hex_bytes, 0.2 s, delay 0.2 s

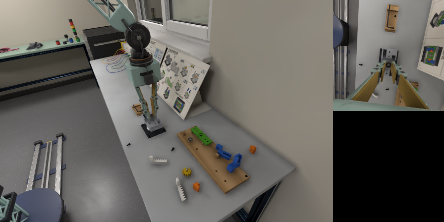R -112 454 630, 1 100 -1, 90 0 44, 20. Base. Camera 557, -5 58 81, 100 8 0

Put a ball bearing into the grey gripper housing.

8037F9811800800800ED4800800800
